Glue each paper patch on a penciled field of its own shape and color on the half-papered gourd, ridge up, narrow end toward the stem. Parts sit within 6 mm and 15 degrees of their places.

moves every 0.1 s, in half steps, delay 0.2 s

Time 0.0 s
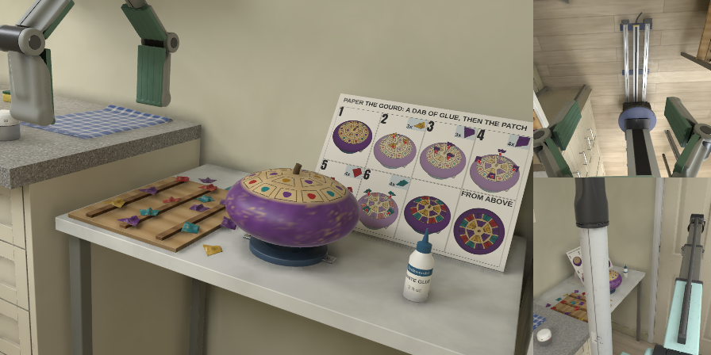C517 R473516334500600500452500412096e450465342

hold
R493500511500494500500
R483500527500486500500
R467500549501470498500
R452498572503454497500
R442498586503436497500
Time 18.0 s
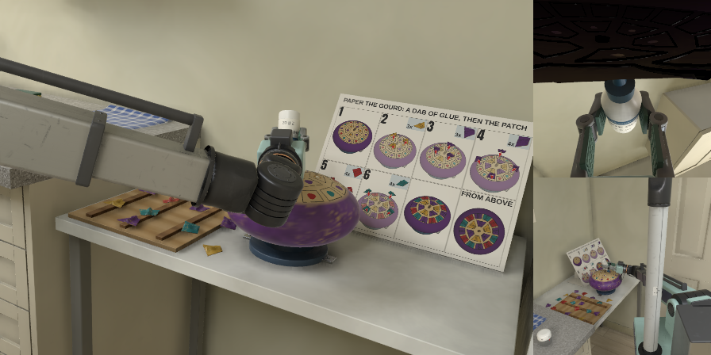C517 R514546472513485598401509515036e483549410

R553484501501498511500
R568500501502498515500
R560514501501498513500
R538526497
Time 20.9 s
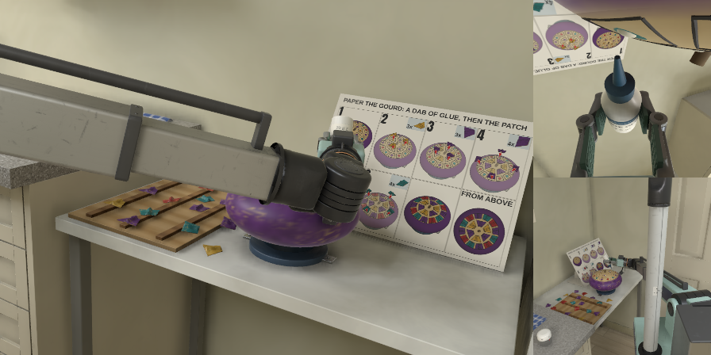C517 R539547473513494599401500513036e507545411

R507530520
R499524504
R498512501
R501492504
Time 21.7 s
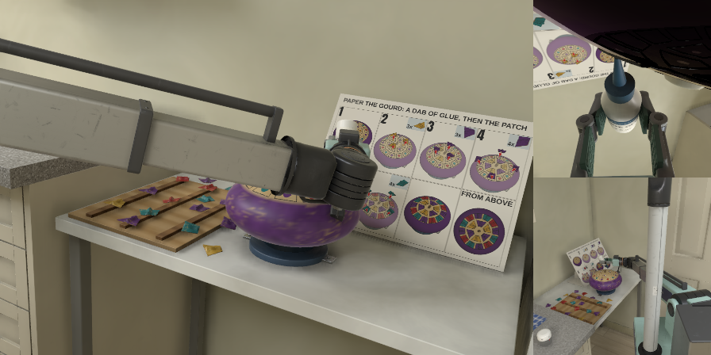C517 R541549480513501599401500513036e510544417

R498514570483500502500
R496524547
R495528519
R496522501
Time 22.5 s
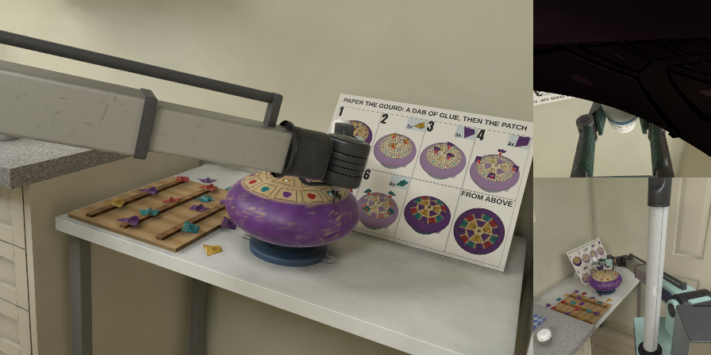C517 R541552491513511599401500513036e510542427

R481486549483500502500
R471504563476500504500
R469520562476502504500
R475528541481502503500
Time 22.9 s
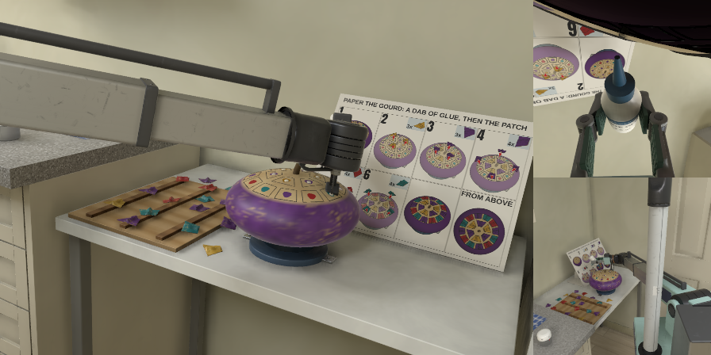C517 R539550497513518598401500513036e508536433

R482530514489500501500
R490522497
R497510495
R501492504
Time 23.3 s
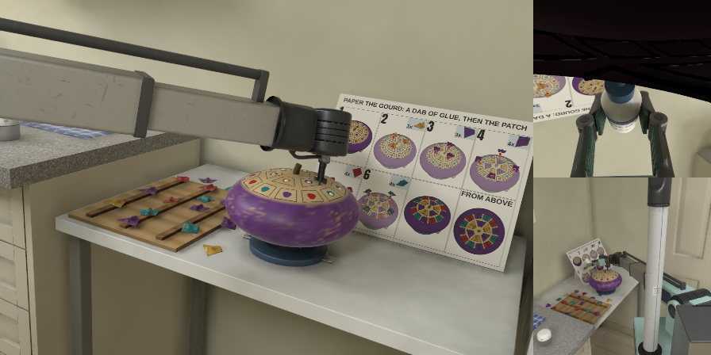C517 R535554502513526596401500514036e505536438

R501482513
R487480526492500500500
R468488535483500502500
R451506539477500502500
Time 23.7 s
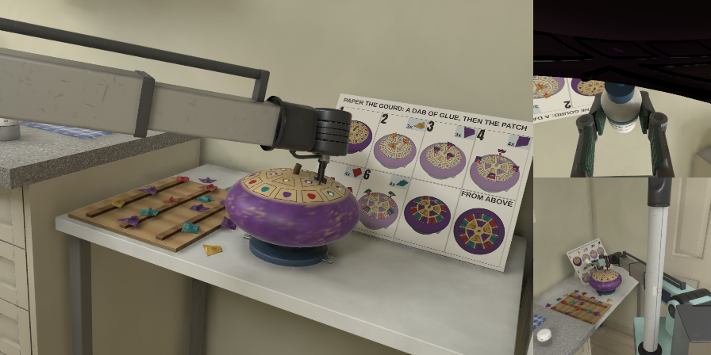C517 R535553504513527595401500513036e505534440

R447522536474502504500
R458528520
R477530500489500501500
R490522491
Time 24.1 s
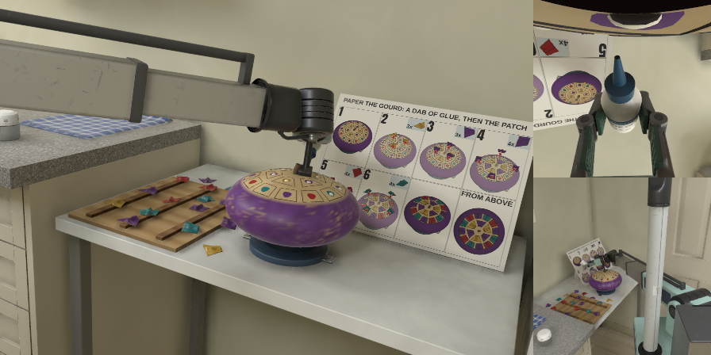C517 R528555509513539591401500514036e498530447

R498510493
R500494506
R498484514
R478476513503498495500
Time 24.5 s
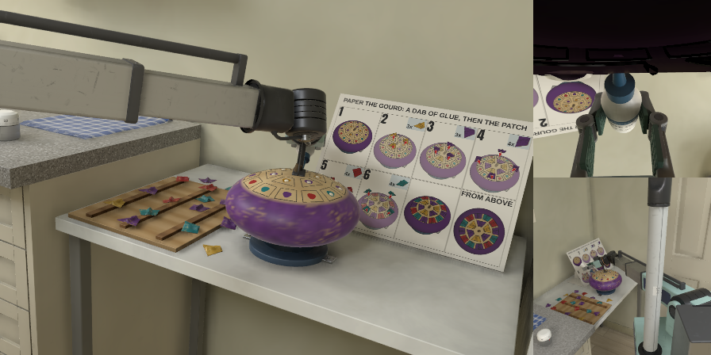C517 R526557509512541590401500513036e497531447

R453476506504496491500
R433486497506496485500
R430500492508496486500
R450514487
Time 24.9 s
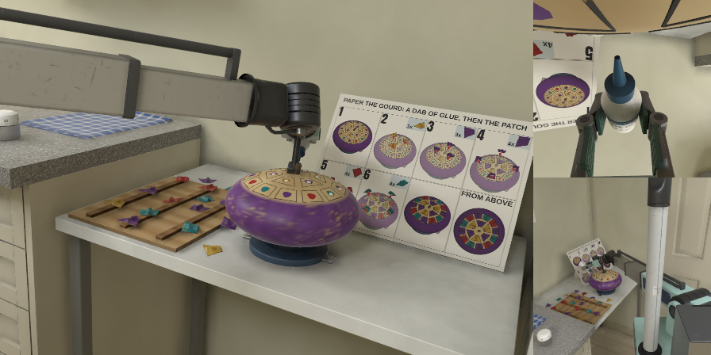C517 R521554510512539591401504512036e491529447

R473522483503498495500
R491520485
R498510493500498500500
R498494506
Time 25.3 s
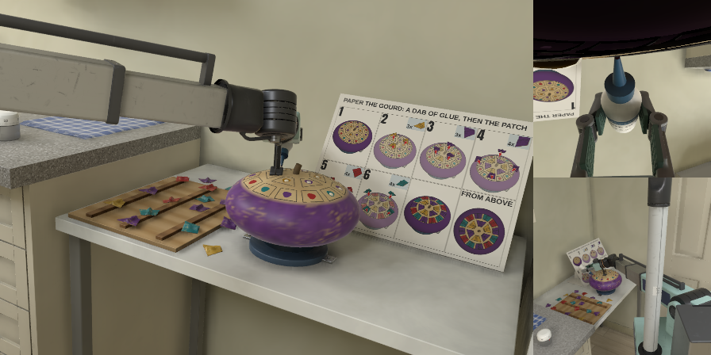C517 R514556508513536593401508511036e485532444

R495482511
R482472499509500498500
R462470478517500498500
R450480460524500496500
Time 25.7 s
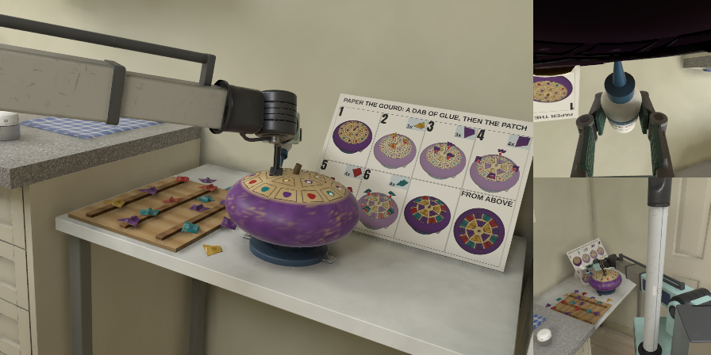C517 R514554509512535593401508510036e484531445

R446492453526500496500
R463508459519500497500
R481518468
R496520483
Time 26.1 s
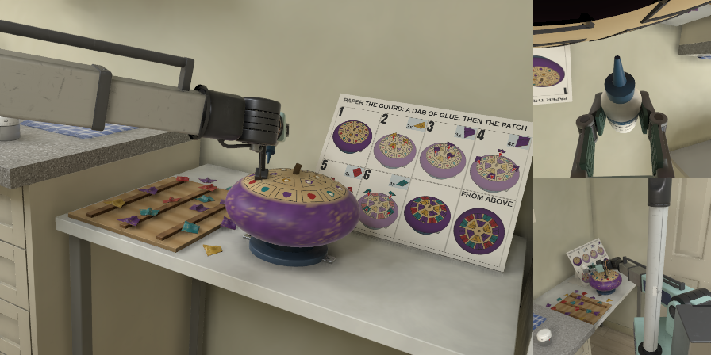C517 R506552502513523596401509512036e476535437

R500510494
R499494504
R496482507502500501500
R488472489508500500500
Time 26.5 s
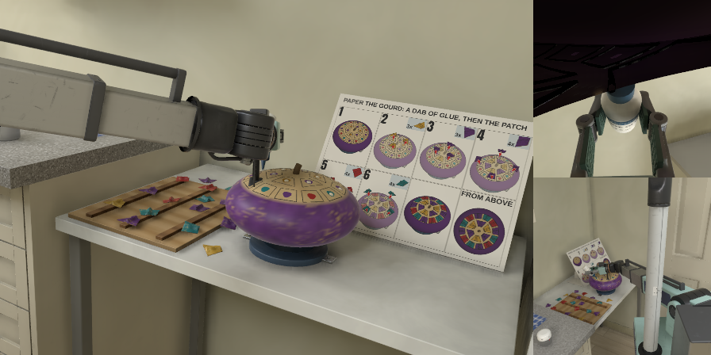C517 R505554501513521597401509512036e475537435

R477468461517500498500
R471480439524500496500
R471492430526500496500
R478498449519500497500
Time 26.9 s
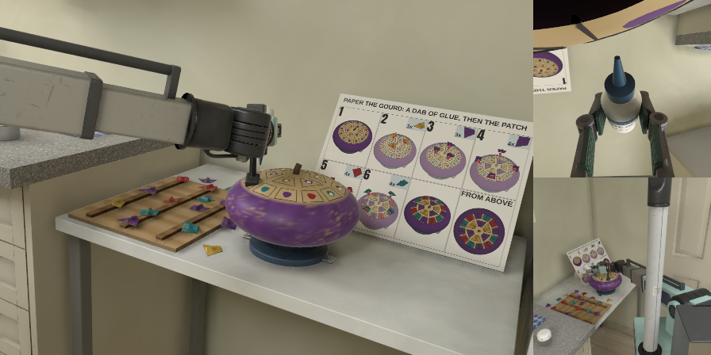C517 R502550496513514598401509512036e472537431

hold
hold
hold
hold
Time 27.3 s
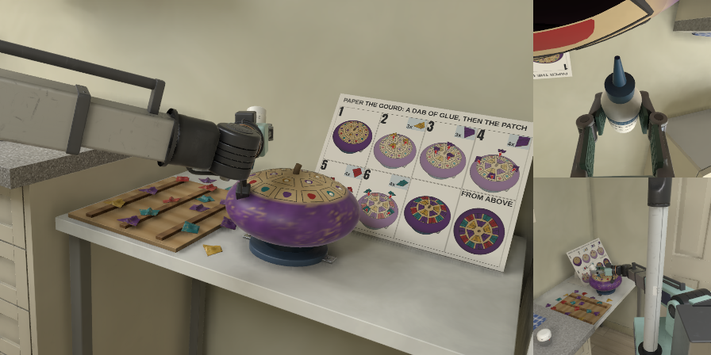C517 R499549490514506599401509513036e469541425

R502510492506500500500
R504518486511500499500
R504520486511500499500
R502510494
R497492503502500501500
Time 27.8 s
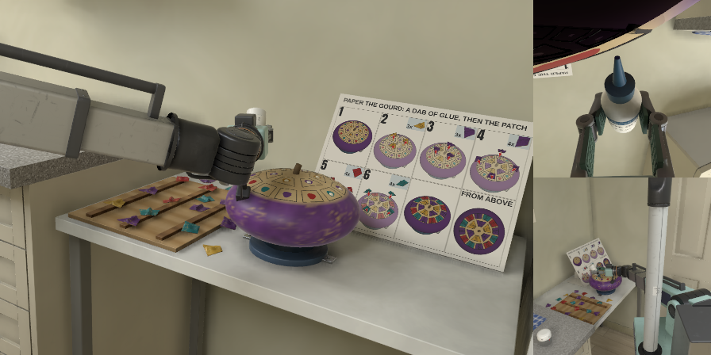C517 R500551489514502599401509513036e469545423

R497480503502500501500
R496472483508500500500
R497472456513500499500
R501486434517500498500
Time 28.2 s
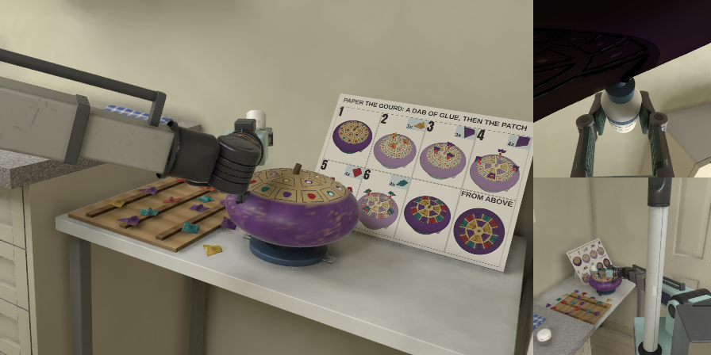C517 R499550489513500599401509513036e469544423

R502500428517500498500
R504516445
R505526466
R504522486502500499500
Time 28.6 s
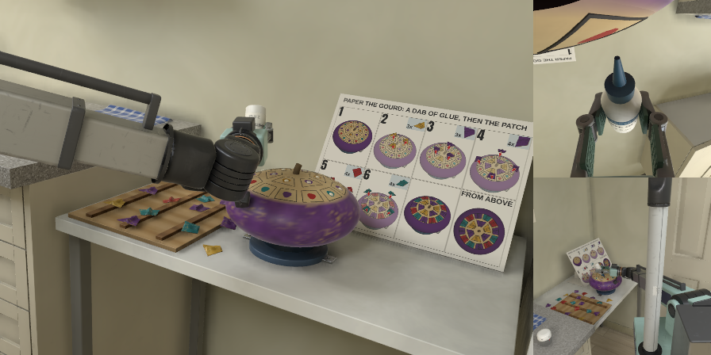C517 R499548479514491599401508514036e469547414

R503510497
R498492501
R500480500
R506472485504500499500
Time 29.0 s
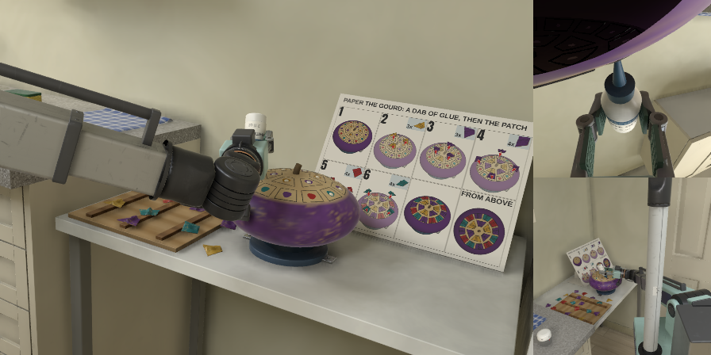C517 R499550476513490599401509514036e469549413

R518476463506500500500
R529490445508500500500
R534504443508500500500
R526518457
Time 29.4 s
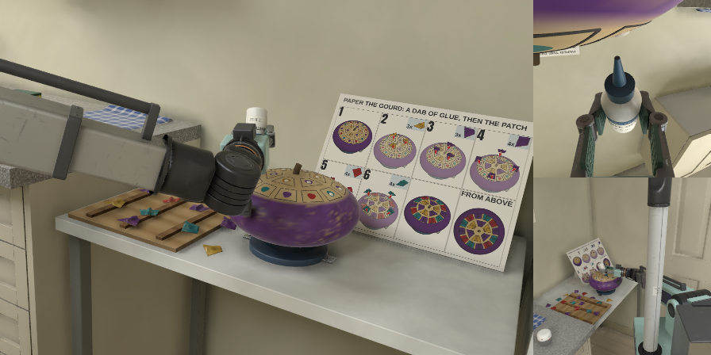C517 R501547473514488598401509515036e471547409

R517526475504500499500
R508522492
hold
R500492500
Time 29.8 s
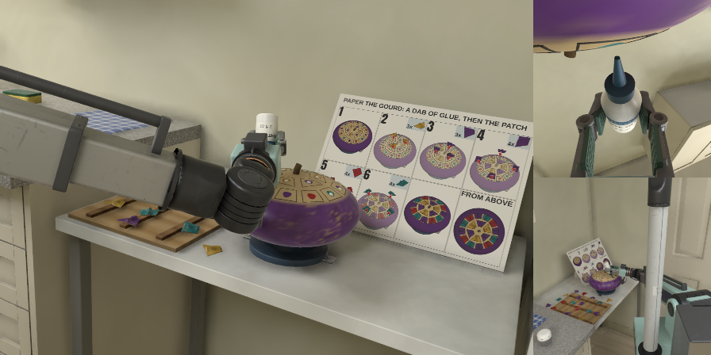C517 R505549466513484598401508515036e474552405

R502480501
R517474492
R534476482
R550492474
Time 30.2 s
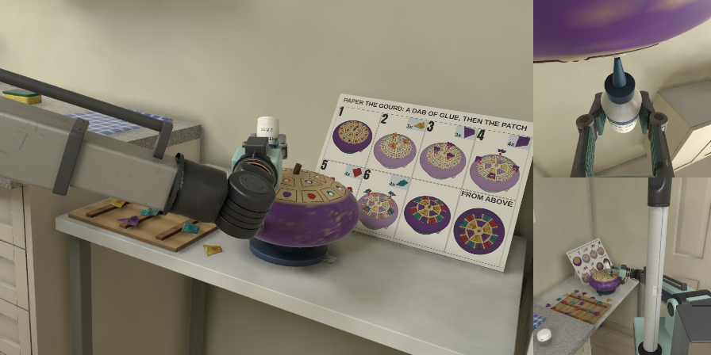C517 R505548466513484598401508515036e474550405

R555506471
R540520480
R524528488
R509524496
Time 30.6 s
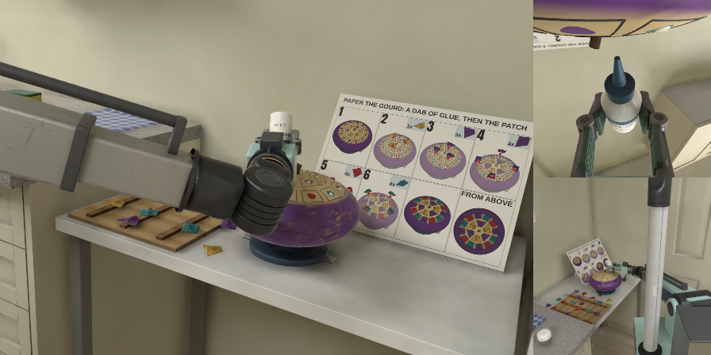C517 R513547462513484598401509515036e482550401

R502512499
R500494500
R501480502
R520472503
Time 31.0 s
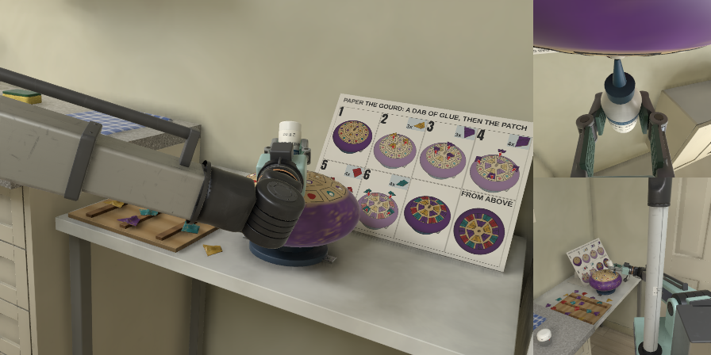C517 R514550461513484598401509515036e483552401

R539474502
R557492502
R562508502
R545522501
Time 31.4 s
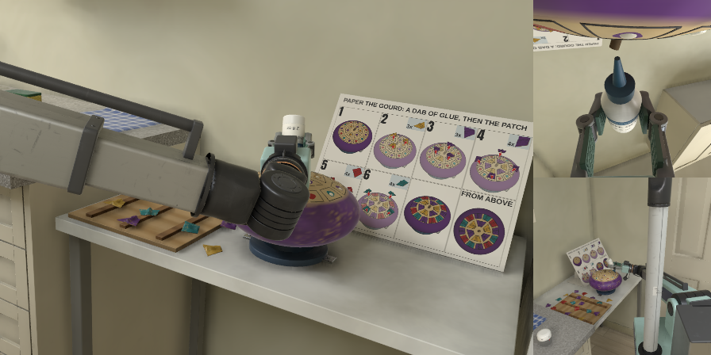C517 R518546461513484598401509515036e488549401

R525528500
R506524500
R500512500
R500492500
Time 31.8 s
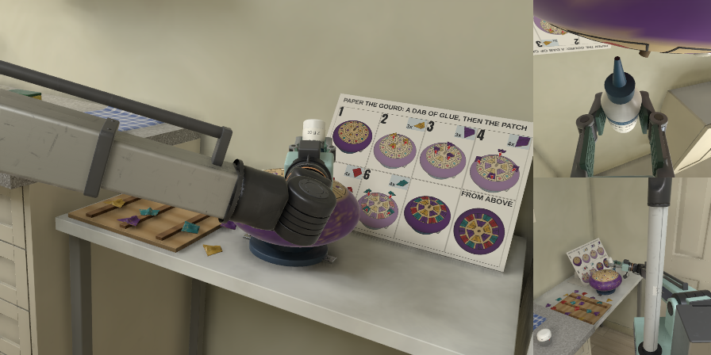C517 R525549461513484598401508515036e494552401

R501476502
R501460502
R502452501
R502464501
